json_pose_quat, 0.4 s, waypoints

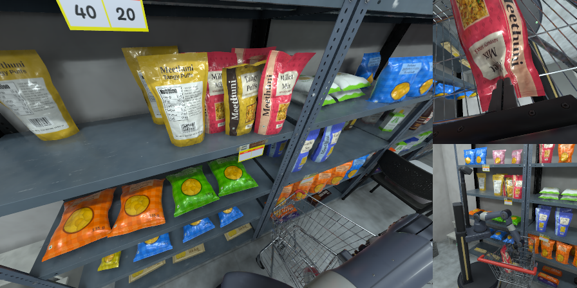R 274 -293 744, -46 59 -66, -79 -62 0, 1. Base. Head 13 38. Camera 25 172 1581, 77 18 -61, 23 -97 0
{"arm": {"position": [0.274, -0.293, 0.744], "rotation": [0.180, -0.821, 0.399, 0.368], "gripper": 0.001}, "base": [0.000, 0.000, 0.000], "head": [0.235, 0.657]}

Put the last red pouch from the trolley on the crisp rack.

{"arm": {"position": [0.279, -0.300, 0.752], "rotation": [0.181, -0.820, 0.398, 0.369], "gripper": 0.024}, "head": [0.232, 0.657]}
